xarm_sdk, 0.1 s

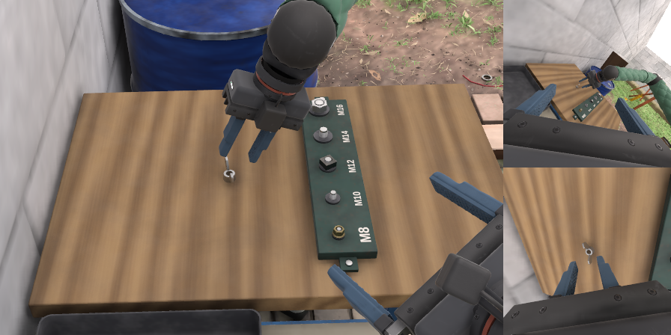R 777 -360 911, 40 -7 -91, -91 7 -40, 36. L 726 32 1135, 26 -94 -23, -86 -33 40, 110. Camera 931 389 1575, -16 -72 -68, -97 24 -1
right.set_servo_cartesian([777.0, -359.8, 911.1, -156.3, -2.1, -95.3])
right.set_gripper_position(281)
left.set_servo_cartesian([725.8, 31.9, 1134.7, 119.7, -62.9, -11.4])
left.set_gripper_position(850)

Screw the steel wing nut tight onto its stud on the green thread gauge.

right.set_servo_cartesian([779.1, -363.4, 909.2, -156.4, -3.6, -91.3])
left.set_servo_cartesian([725.7, 31.7, 1134.6, 119.7, -63.0, -11.3])
